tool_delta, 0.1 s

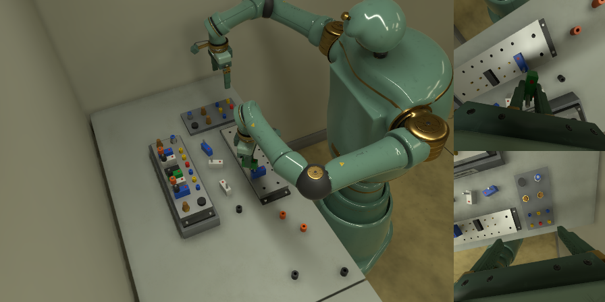R -69 888 1148, 0 100 0, -39 0 92, 110. L 22 985 814, 0 100 0, -30 0 -96, 19. Camera 1920, -4 75 66, 100 5 0

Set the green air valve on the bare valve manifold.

R500500500 L494477500500500481481
